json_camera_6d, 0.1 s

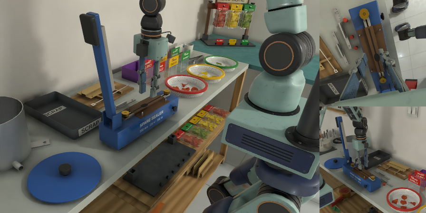R -40 -60 910, -7 87 49, 79 35 -50, 36. Base. Camera 1307, 7 -87 -49
{"arm": {"position": [-0.040, -0.060, 0.910], "rotation": [0.605, -0.355, 0.713, 0.793, 0.350, -0.499], "gripper": 0.036}, "base": [0.000, 0.000, 0.000]}

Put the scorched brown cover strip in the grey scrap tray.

{"arm": {"position": [-0.038, -0.054, 0.904], "rotation": [0.605, -0.351, 0.715, 0.793, 0.343, -0.503], "gripper": 0.036}, "base": [0.000, 0.000, 0.000]}
